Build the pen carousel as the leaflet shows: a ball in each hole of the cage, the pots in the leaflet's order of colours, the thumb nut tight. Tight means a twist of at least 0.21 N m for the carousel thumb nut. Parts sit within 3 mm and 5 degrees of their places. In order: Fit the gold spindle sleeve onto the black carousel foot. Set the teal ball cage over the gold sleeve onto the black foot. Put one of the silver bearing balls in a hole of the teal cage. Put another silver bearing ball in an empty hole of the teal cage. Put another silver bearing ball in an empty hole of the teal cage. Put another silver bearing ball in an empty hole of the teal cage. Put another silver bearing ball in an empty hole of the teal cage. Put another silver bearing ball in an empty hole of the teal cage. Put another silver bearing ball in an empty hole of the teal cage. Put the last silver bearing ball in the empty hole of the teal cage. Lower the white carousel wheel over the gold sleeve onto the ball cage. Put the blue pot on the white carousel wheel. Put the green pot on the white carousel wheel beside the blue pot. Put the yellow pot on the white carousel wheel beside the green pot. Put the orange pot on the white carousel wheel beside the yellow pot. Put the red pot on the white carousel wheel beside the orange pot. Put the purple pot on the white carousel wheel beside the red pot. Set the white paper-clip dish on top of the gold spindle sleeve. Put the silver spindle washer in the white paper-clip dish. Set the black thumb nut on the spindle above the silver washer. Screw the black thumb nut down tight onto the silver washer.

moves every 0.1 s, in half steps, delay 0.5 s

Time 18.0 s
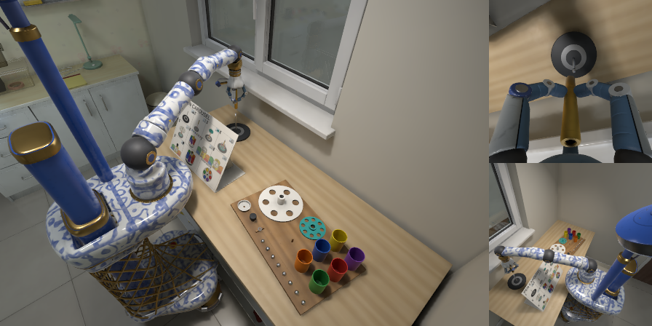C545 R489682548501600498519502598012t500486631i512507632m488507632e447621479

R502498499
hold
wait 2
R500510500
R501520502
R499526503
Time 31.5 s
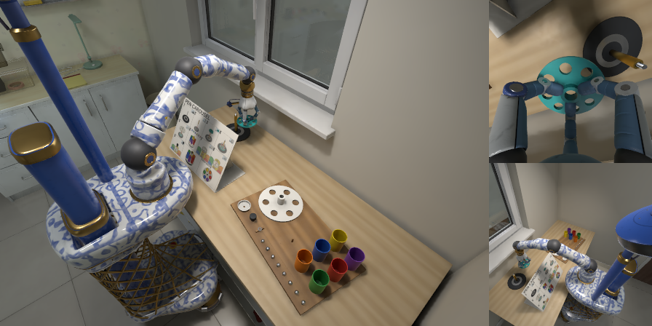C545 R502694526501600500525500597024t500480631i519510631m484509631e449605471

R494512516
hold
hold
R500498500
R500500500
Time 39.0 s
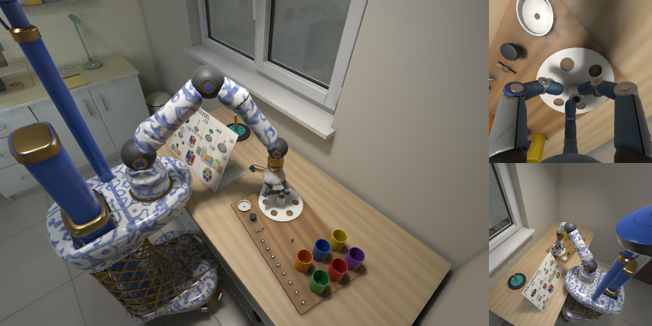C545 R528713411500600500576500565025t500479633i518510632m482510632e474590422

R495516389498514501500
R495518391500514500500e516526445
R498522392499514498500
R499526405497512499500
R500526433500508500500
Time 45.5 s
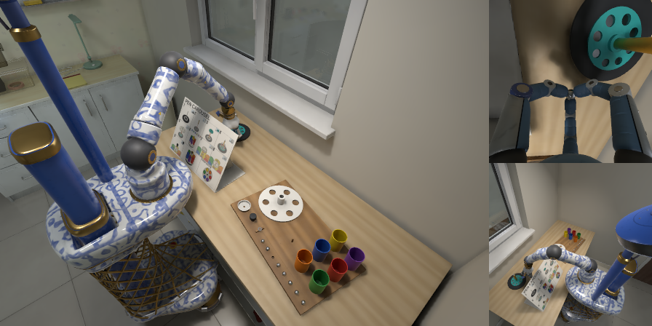C545 R483719524509598516595486528010t500487632i512507632m489506631e434600474

R512514512
hold
R502500499
hold
R502500499
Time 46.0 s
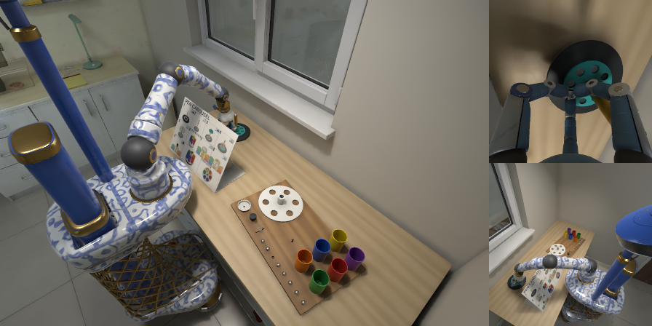C545 R480724543511598519596484524010t500487632i512507632m489506631e430613482

R501510497
R503520497
R503522497
R501518497t500504497i494495496m505497497
R499510498t500502499i498498499m502499499
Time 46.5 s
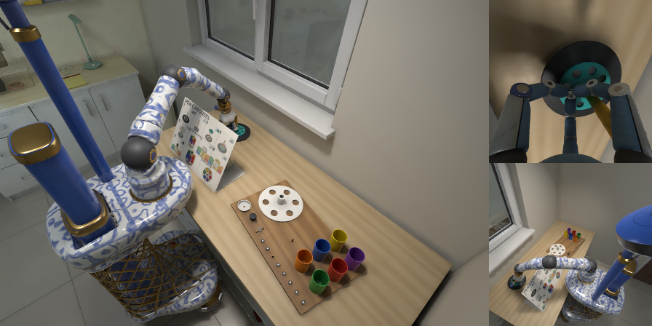C545 R481725544511597520596484524010t500487632i512507632m489506631e431614482

Rt500499500i501500500m499500500
Rt500499500i501501500m499501500
Rt500498500i501501500m499501500
Rt500498499i502501499m498501499
Rt500497499i502501499m498501499
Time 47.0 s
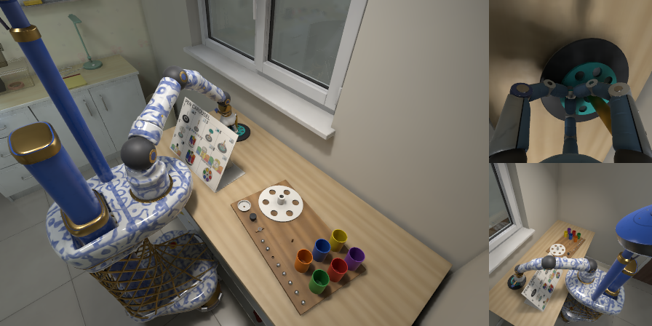C545 R481729543511597520596484524011t500486632i512507632m489506632e432616483

Rt500498500m498501500
Rt500498501i501501501m498501501
Ri501501501m498501501
R500496500
R500484500
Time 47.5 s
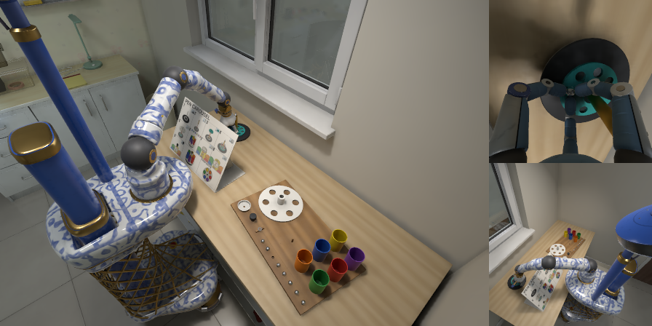C545 R481729543511597520596484524017t500483631i515508632m486508631e432616483

R498470496
R486466478497498499500e481464491
R479468455496496500500t500498500i502501500m498502500e478450483
R489476427496494502500e495442472
R511482407494494502500t500498500e517442463
R539484401494494502500e536452461
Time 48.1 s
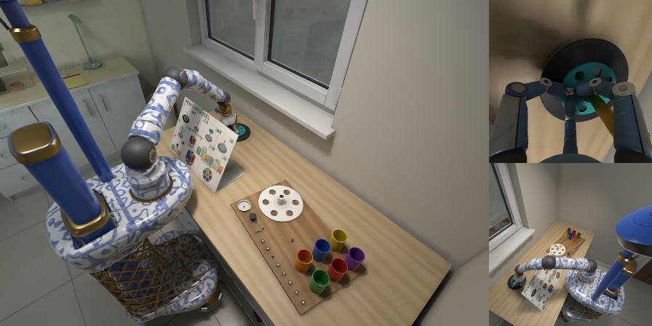C545 R481727543511597520596484524021t500481632i516509632m484509632e432614482

R556482407494494502500e546464461
R570482410494494500500
R573484411494496500500
R571484411494496502500
R571484411496496502500
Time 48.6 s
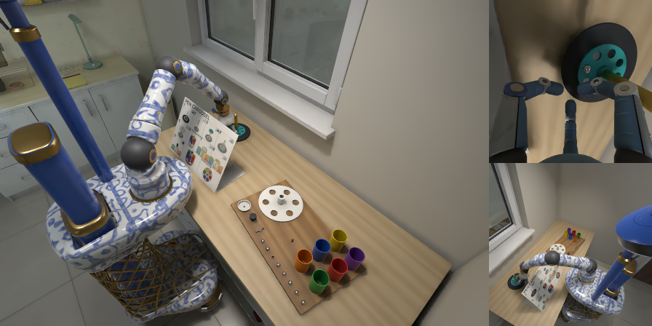C545 R480720526510598517595485529025t500480632i518510632m482511632e433600475

R567486407496496502500
R564488404496496502500
R557490404496496502500
R553492399496496500500
R545492396496496500500
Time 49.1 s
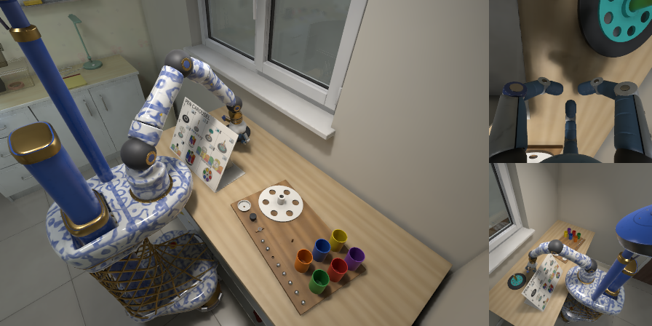C545 R498716502508599514593488534025t500479632i518510632m482511632e447593463

R542494393496496502500
R536496394496496502500
R532498391e526494454
R527500389496498502500
R523500389496496502500
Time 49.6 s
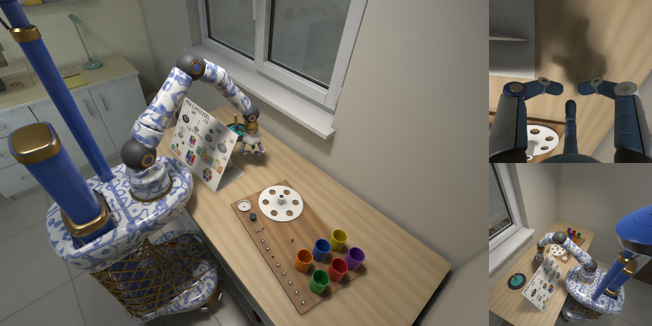C545 R514713476507599511592489538025t500479632i518510632m482511632e458590450

R519500386496496502500
R514500388496496500500
R511502387496496500500
R509502388496498502500
R504502386496498502500
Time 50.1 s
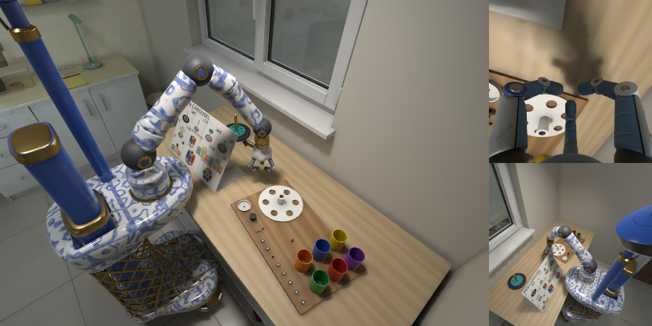C545 R522712448505599509591492541025t500479632i518510632m482511632e466588437

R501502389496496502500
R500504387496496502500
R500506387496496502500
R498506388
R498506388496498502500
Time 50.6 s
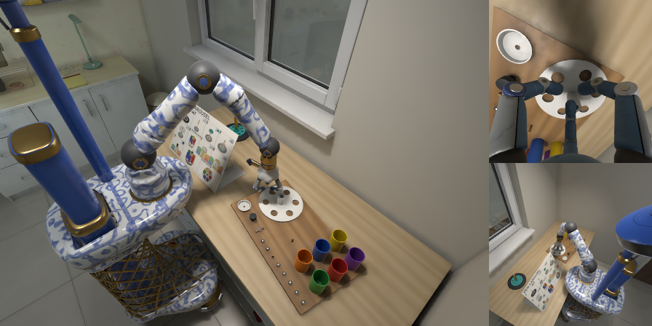C545 R525713417504600506590494544025t500479632i518510632m482511632e471587421

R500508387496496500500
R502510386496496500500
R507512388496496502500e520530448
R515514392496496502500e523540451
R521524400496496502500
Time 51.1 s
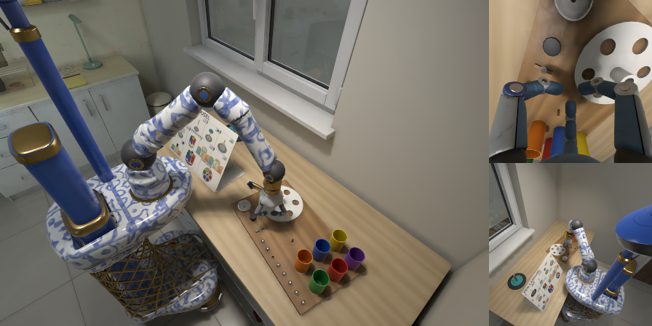C545 R524714387502600504588496547025t500479632i518510632m482511632e475590406

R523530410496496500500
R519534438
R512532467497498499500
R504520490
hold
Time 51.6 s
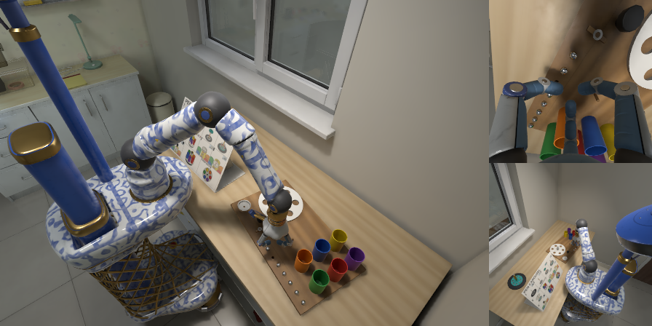C545 R526718358500600502586499550025t500479632i518510632m482511632e480599391

hold
hold
R501514502
R499530503
R498536501
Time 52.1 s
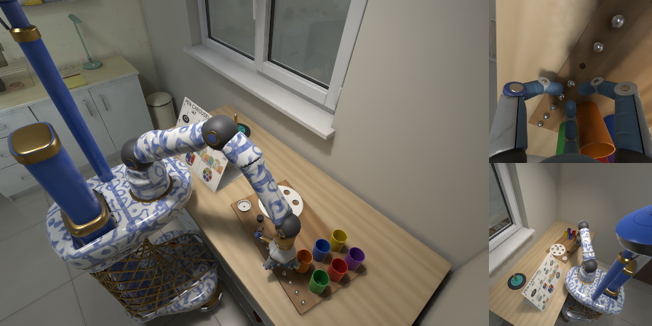C545 R530725346500600500585500552026t500479632i518510632m482511632e483606385

R498532501t500503500i498499500m502499500
R498520501t500505500i496498500m504497500
R499510503t500505500
Rt500504500i496498500m504497500
R500502500t500503501i496498501m504498501
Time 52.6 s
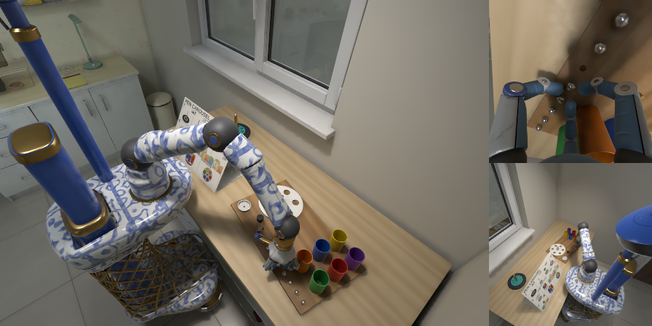C545 R530729347500600500585500552026t500479632i518510632m482511632e485609384

Rt500503501i496498501m504498501
Rt500498500i496498500m499501500
Rt500501498i497498497m503498497
Rt500504497i494496495m507496495
Rt500507496i491495493m510494493
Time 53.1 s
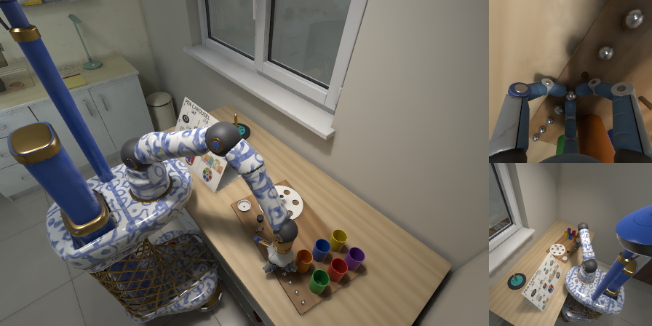C545 R529732347500600500585500552015t500485632i514508632m486508632e485611384

hold
R500498500
R500484500m509495495
R500466500
R499450503i492496495
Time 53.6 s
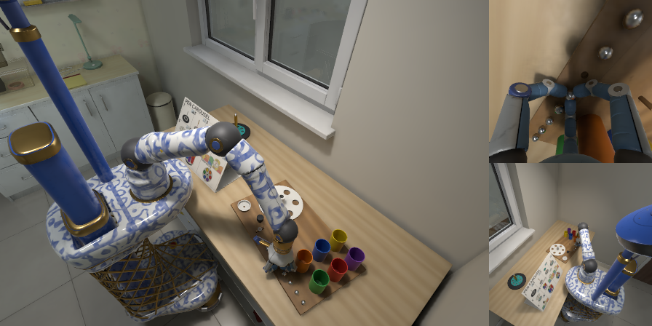C545 R529732347500600500585500552011t500486631i512506631m488507631e485611384

R497440508
R492446532503498501500
R487458562503496501500
R484470587504494500500
R485476604504492500500
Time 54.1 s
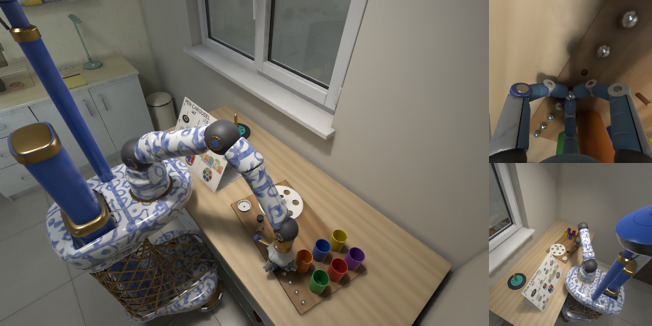C545 R529728347500600500585500552010t500487631i511506631m488507632e484607385

R492482610504492500500
R495486613505494502500e488476559
R499490611505494502500e490482558
R502490612504494500500
R502492612504494500500
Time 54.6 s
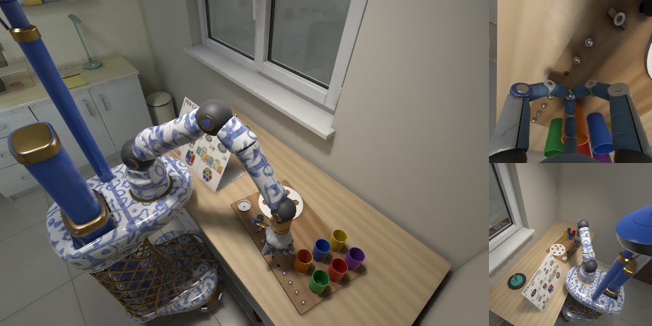C545 R526716361501600502583498555010t500487631i511506631m488507632e478594395

R502494612504494500500
R503498610504494500500
R500500613504494500500
R498502614504494500500
R495504613504494500500
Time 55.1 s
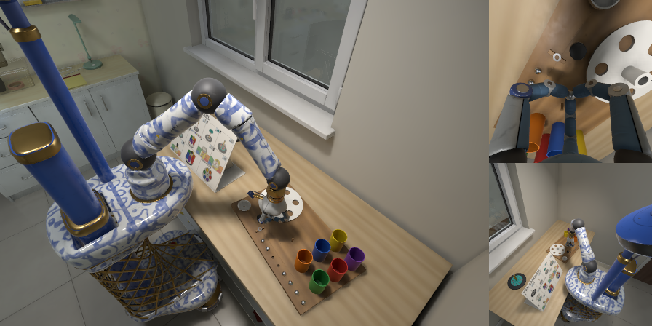C545 R526713391501600505580496560010t500487631i511506631m488507632e475589410

R493508612504496500500
R488508611504496500500m509496494
R486508610506494498500
R483510609506494498500e488510553
R479512609504494500500
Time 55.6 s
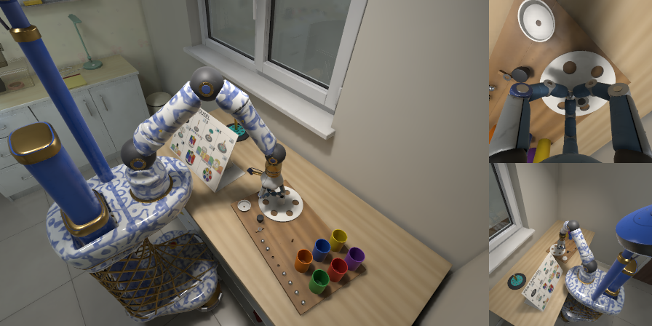C545 R526713421500600509577494564010t500487631i511506631m488507632e472589423

R472512609504494500500
R468510605504494498500
R465510604504496498500
R459510604504496498500
R456508601506494498500
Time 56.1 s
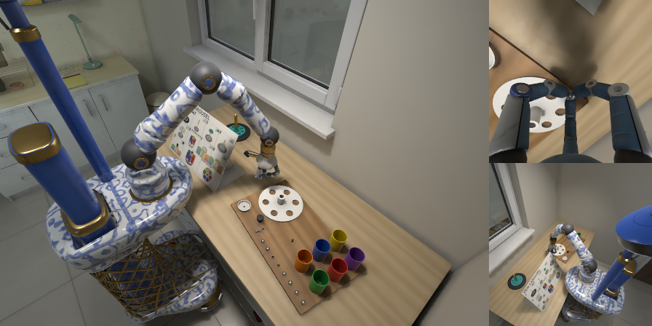C545 R523716450500599512574492567010t500487631i511506631m488507632e469592437

R451506599506494500500
R446506599504494500500
R447504596504496498500
R444504599504496498500
R445502597504494500500
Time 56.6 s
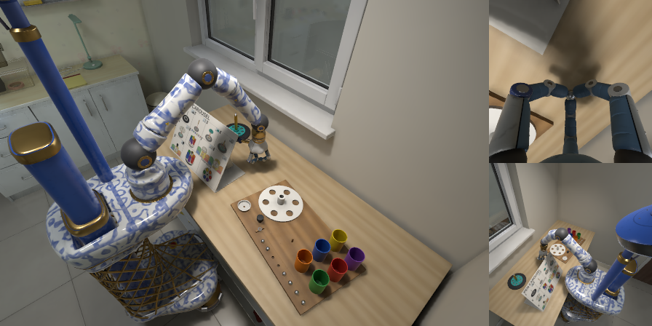C545 R514719478501599515570489570010t500487631i511506631m488507632e464594449

R447502596504494500500
R452498598506494498500e459522548
R457498603506494498500
R466500599504494498500
R475504591504494498500
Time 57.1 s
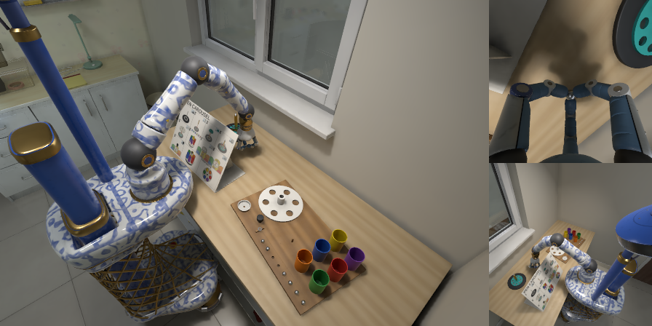C545 R500720505500598518567486573010t500487631i511506631m488507632e455598461

R485512567504496498500
R491518541i492497496
R499512518
R500504504
hold
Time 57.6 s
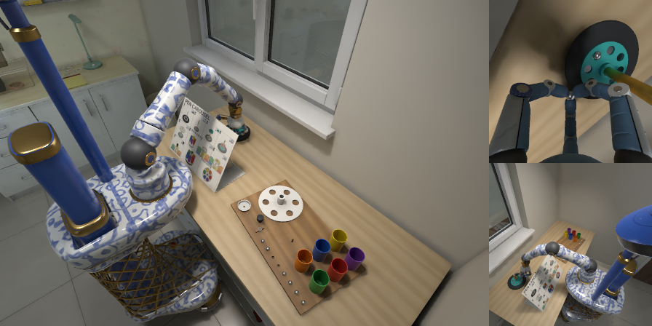C545 R489720531500598521562483576010t500487631i511506631m488507632e446607473

R500500500502500499500
hold
R502498499
hold
hold
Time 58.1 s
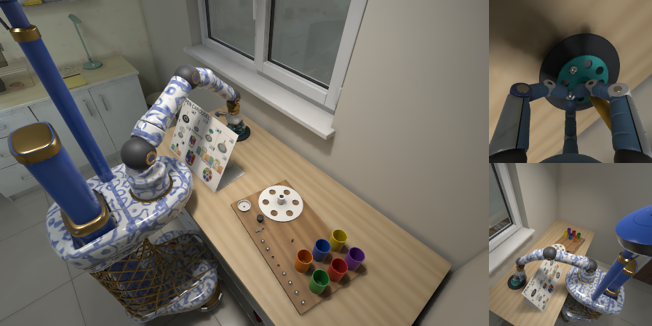C545 R487723539500597522561482577011t500487631i511507632m488507632e446611476

R499514498
R498526496
R498530496
R499524498t500504497i494498496m507497495
R500514500t500501499i498499499m503499498
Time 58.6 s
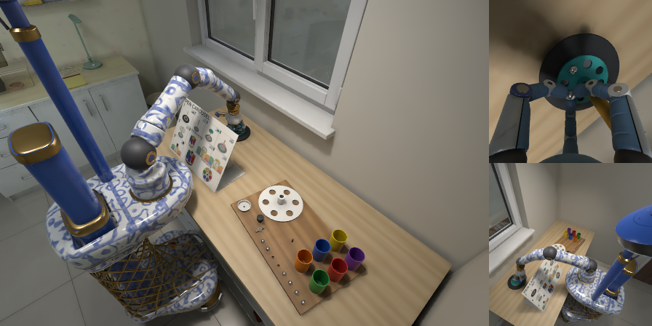C545 R487723539501597523561481577011t500487631i511507632m488507632e446611476

Rt500499500i501500500m499500500
R500498500t500499500i501501500m499500500
Rt500498500i501501500m499501500
Rt500498500i502501500m498501500
Rt500497500i502501500m498502500
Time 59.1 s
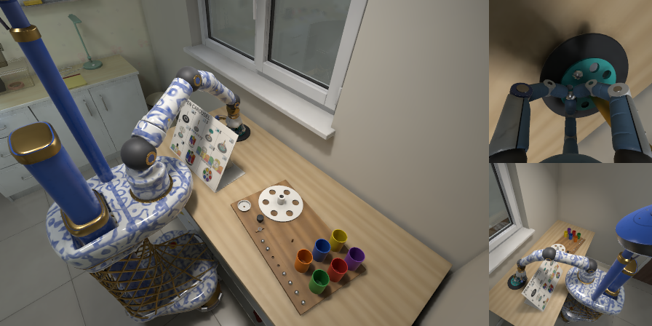C545 R487729538501597523561482577011t500487631i512507632m488507632e447614477

Ri503502500m498501500
hold
R500496500t500499501m499500500
R500484500
R500470496
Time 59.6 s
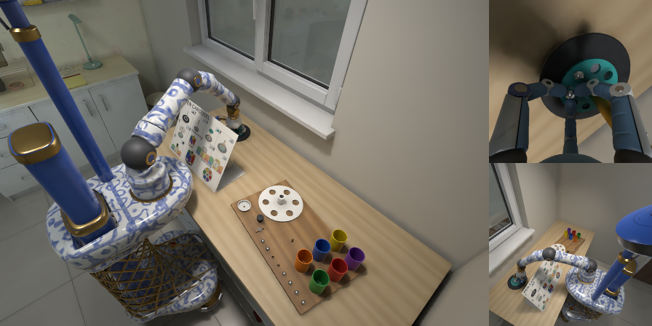C545 R487729539501597523561481577016t500484632i514508632m486508632e447614477

R504470474
R510474450498502501500t500498500i502501500m498501500
R519484422496502502500
R529494403494502502500t500498500
R539498390
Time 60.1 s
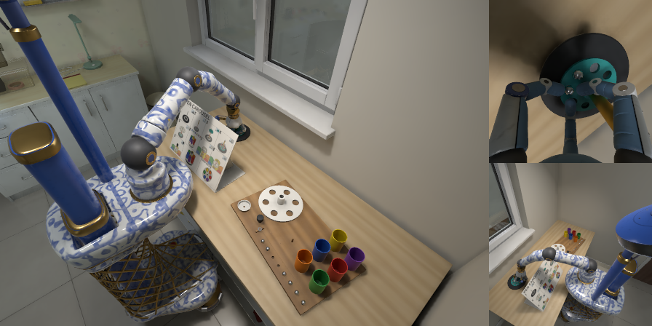C545 R487727539501597523561481577021t500482633i516509632m484509632e446612476

R544498393496502500500
R549496395496502500500
R553496399494502502500
R557494398494502502500e533486456
R558494400496502500500e530488457
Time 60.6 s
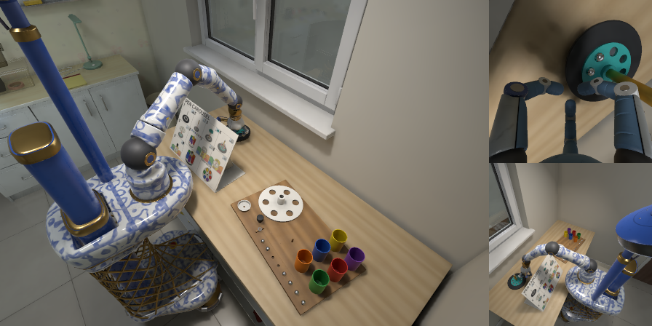C545 R492722520500598521563483576025t500480633i518510632m482510632e452601466

R556490401496502500500
R556488396
R551490394496502502500
R547488396496504500500
R543486395
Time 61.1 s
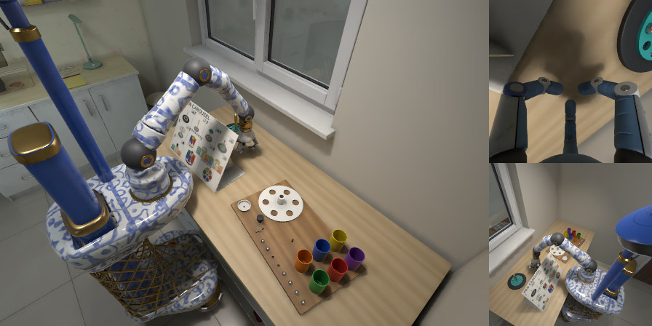C545 R505721493500598518564486576025t500479633i518511632m482510632e462596453

R537486391496502500500
R529486388496502502500
R523484389496502502500
R518484388496502500500
R512486389496502500500e504488457
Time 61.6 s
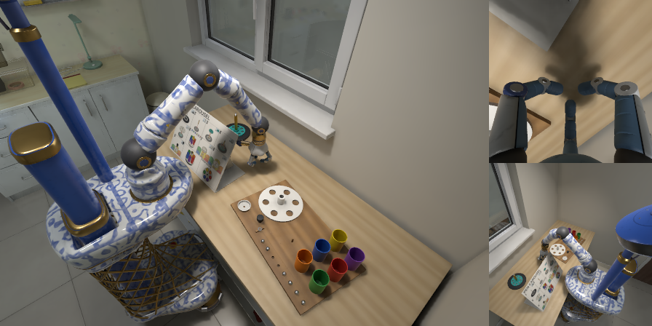C545 R519718466501599515566488574025t500479633i518511632m482510632e469592438

R508486386496502500500
R506488385496502502500
R501490384496502502500
R499490385496502500500
R497490384496502500500
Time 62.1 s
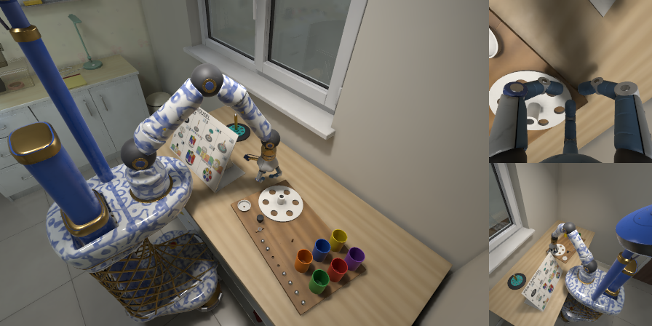C545 R525714436501599512567490574025t500479633i518511632m482510632e472589424

R496494387496502500500
R493498386496502500500
R493500386496502502500
R493502386496504502500
R495504385496504500500
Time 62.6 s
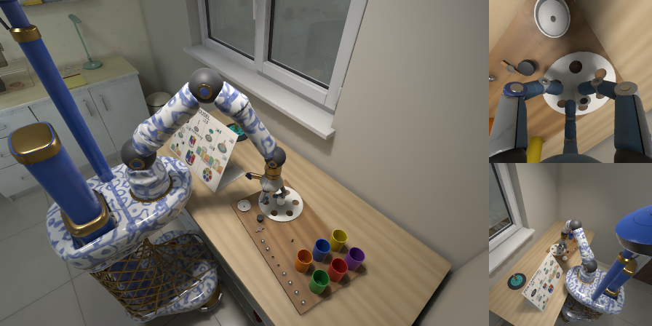C545 R525711405501600510568493573025t500479633i518511632m482510632e473587410

R496508387496502500500
R499512385496502500500
R507518387494502500500
R516524393493504499500
R536534411493504499500
